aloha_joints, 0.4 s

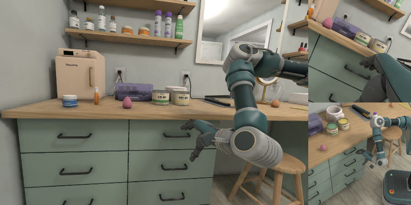R joints 104 -22 -127 99 -118 116 -16, 478 109 707, 61 -25 -75, 55 -55 62, 96, tips 15 -12 123, 21 104 125, 4 106 125, -13 107 122, -27 101 104. Torso joints 435. Camera 304 557 915, 59 -79 -16, -80 -60 5
[1.821, -0.377, -2.208, 1.729, -2.066, 2.022, -0.275, 1.00, 0.015, -0.012, 0.123, 0.021, 0.104, 0.125, 0.004, 0.106, 0.125, -0.013, 0.107, 0.122, -0.027, 0.101, 0.104, 0.435]

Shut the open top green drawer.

done
